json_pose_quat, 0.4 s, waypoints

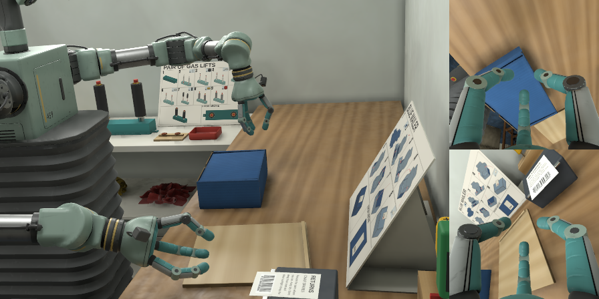R 581 -470 108, 94 16 -31, -29 -12 -95, 47, tips 0 -31 147, 27 16 147, -27 16 147. L 624 179 159, 15 0 -99, 99 0 15, 36, tips 0 26 147, 23 -13 146, -22 -13 147. Base. Camera 791 -1328 583, -17 94 -30, 99 14 -9
{"right": {"position": [0.581, -0.470, 0.108], "rotation": [0.435, -0.636, 0.499, -0.397], "gripper": 0.047, "thumb": [0.000, -0.031, 0.147], "index": [0.027, 0.016, 0.147], "middle": [-0.027, 0.016, 0.147]}, "left": {"position": [0.624, 0.179, 0.159], "rotation": [0.054, 0.703, 0.707, 0.055], "gripper": 0.036, "thumb": [0.000, 0.026, 0.147], "index": [0.023, -0.013, 0.146], "middle": [-0.022, -0.013, 0.147]}, "base": [0.000, 0.000, 0.000]}

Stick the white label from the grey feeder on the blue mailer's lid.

{"right": {"position": [0.611, -0.516, 0.090], "rotation": [0.434, -0.525, 0.562, -0.469], "thumb": [0.000, -0.032, 0.147], "index": [0.027, 0.015, 0.147], "middle": [-0.027, 0.015, 0.147]}, "left": {"position": [0.624, 0.179, 0.160], "index": [0.023, -0.014, 0.147], "middle": [-0.023, -0.013, 0.147]}}
